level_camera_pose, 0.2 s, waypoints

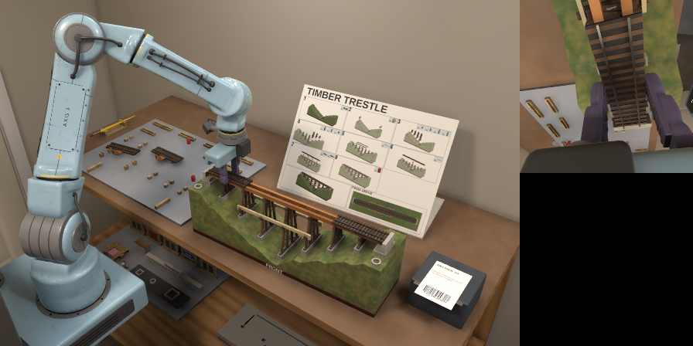R -74 682 1039, 0 100 1, -58 0 -81, 33. Base. Camera 851, -1 55 83, 100 2 0
R481671510500600501442500419033 B500500500

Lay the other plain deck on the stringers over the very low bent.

R481671510500600501442500419023
